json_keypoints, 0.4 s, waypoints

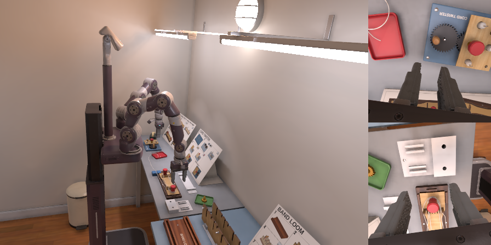R 326 -323 172, 1 0 -100, -99 -10 -1, 60. L 361 450 143, 0 0 -100, 1 100 0, 28. Base. Camera -86 -1591 992, 30 90 -32, 95 -29 7
{"right": {"points": [325.1, -323.0, 291.9, 366.0, -318.6, 172.3, 286.4, -326.7, 171.5]}, "left": {"points": [361.6, 450.3, 263.4, 361.5, 473.8, 143.3, 361.3, 425.8, 143.5]}, "base": [0.0, 0.0, 0.000]}

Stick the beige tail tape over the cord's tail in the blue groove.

{"right": {"points": [325.5, -322.3, 291.9, 366.4, -318.5, 172.2, 286.7, -326.5, 171.6]}, "left": {"points": [360.0, 509.4, 265.1, 346.5, 529.1, 145.1, 373.0, 489.0, 145.2]}, "base": [0.1, 0.0, 0.000]}
